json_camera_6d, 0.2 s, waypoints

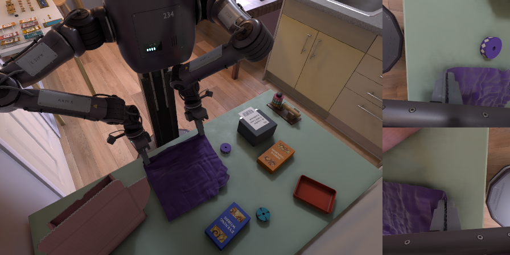R -178 132 894, 22 85 48, -49 -33 81, 2. L 43 19 978, 25 84 48, 49 32 -81, 2. Base. Camera 805, -3 -63 -77
{"right": {"position": [-0.178, 0.132, 0.894], "rotation": [-0.841, 0.418, -0.344, -0.493, -0.327, 0.806], "gripper": 0.002}, "left": {"position": [0.043, 0.019, 0.978], "rotation": [0.836, -0.440, 0.329, 0.489, 0.322, -0.811], "gripper": 0.002}, "base": [0.000, 0.000, 0.000]}

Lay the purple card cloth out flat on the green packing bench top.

{"right": {"position": [-0.180, 0.132, 0.901], "rotation": [-0.837, 0.437, -0.330, -0.490, -0.328, 0.808], "gripper": 0.032}, "left": {"position": [0.040, 0.018, 0.986], "rotation": [0.835, -0.440, 0.329, 0.489, 0.322, -0.810], "gripper": 0.032}, "base": [0.000, 0.000, 0.000]}
